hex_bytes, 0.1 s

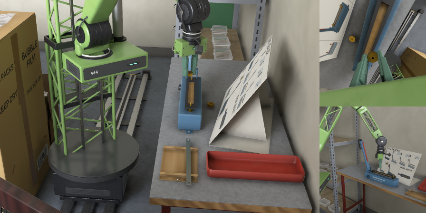R 123 622 1443, 0 100 1, -86 0 -51, 25. Base. Camera 757, 1 46 89, 100 -2 0

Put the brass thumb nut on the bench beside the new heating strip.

8EE8C97F58047ED86CDB2800800800
